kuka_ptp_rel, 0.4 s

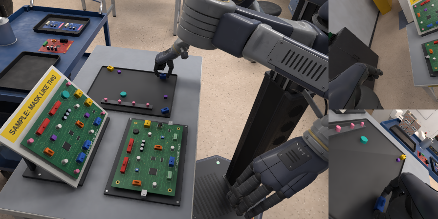R joints -8 -43 35 117 25 -43 -2, 255 -369 23, 0 0 -100, 93 -37 1, 16, tips 15 25 124, 15 69 125, 6 44 72, -10 41 65, -21 39 58. L joints -11 104 84 127 -71 -102 -114, 328 382 308, 0 0 -100, -100 0 0, 96, tips 15 12 123, 21 -106 124, 4 -106 125, -13 -107 122, -28 -104 102. Torso joints 708. Base. Camera 596 540 751, -26 -66 -70, -94 33 4

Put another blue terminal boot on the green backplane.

R: PTP_REL {A1 -1.76, A2 -1.37, A3 2.30, A4 4.68, A5 2.30, A6 -3.91, A7 -0.85}
R: GRIP(15.0)
